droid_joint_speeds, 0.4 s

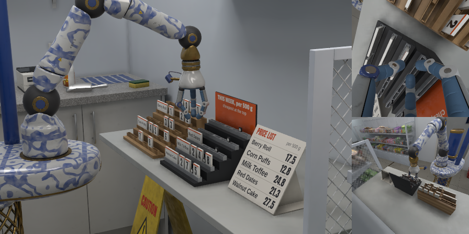R joints 0 24 2 94 -1 61 -13, 539 13 159, 3 -1 -100, 96 27 3, 22, tips 0 -19 146, 16 9 146, -16 10 147. Torso joints 535. Base. Camera 193 -1664 571, 16 96 -24, 98 -17 -2

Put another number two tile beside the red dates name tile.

[-0.37, -0.02, 0.10, -0.18, -0.04, 0.17, 0.46, 0.85, 0.000, 0.000, 0.000, 0.000, 0.000, 0.000, 0.000, 0.000, 0.000, 0.000, 0.000, 0.000, 0.000]
